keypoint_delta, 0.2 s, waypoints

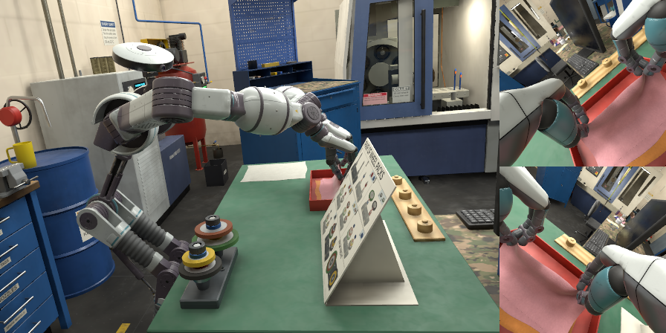R 273 454 1338, 1 100 0, 100 -1 -1, 0, tips 22 51 150, 30 69 153, 6 68 152. L 301 456 1523, 0 100 0, -94 0 35, 0, tips 22 -52 150, 30 -71 153, 6 -70 152. Base. Camera 546, -3 28 96, 99 11 0

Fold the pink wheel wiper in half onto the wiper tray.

R490490501499500500499500500t501508497i499494498m500500500 L490489501499500501499500501t501493498i500507498m500501499 B500500500
